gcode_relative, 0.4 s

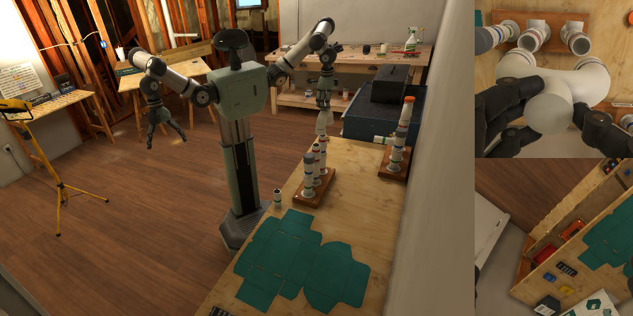R 404 -498 544, 16 -1 -99, 14 99 1, 126, tips 0 -75 145, 23 74 147, 0 74 147, -23 74 147. L 452 287 498, 2 -1 -100, -53 85 -2, 34, tips 0 22 144, 23 -17 145, 0 -29 147, -23 -16 144. Base. Camera 1491 -581 1102, -79 28 -55, 41 90 -13

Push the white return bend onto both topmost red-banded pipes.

T1 G91 G1 X1.1 Y0.6 Z-0.1
T2 G91 G1 X-11.0 Y-9.0 Z-64.5 A0.1 B0.5 C1.7 S19.2
